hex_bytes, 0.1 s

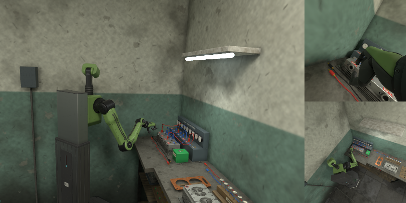R 33 603 1863, 27 89 36, 71 -44 55, 14, tips 17 27 106, 18 68 107, 7 43 74, -10 40 66. Base. Camera 1513, 1 16 99, 100 -5 0

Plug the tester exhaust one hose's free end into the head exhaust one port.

8528817FF80372C6BFDA9800800800800800800800800800800800800800800800
